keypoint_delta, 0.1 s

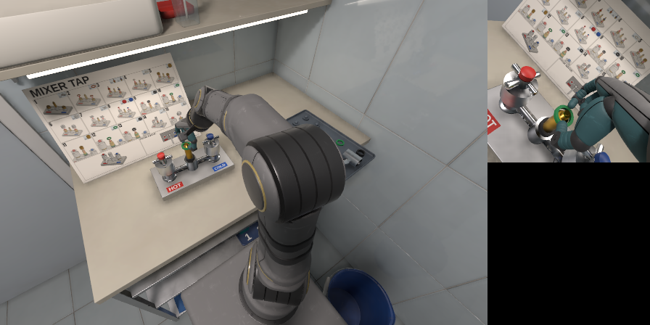R -171 472 463, -10 99 -9, -69 0 72, 14, tips 14 20 91, 15 56 92, 5 37 54. Base. Head -34 50. Camera 592, 0 76 64, 100 0 0

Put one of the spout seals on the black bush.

R504523501484498506503498486t500503499i501495498m500500500 B500500500 E499500
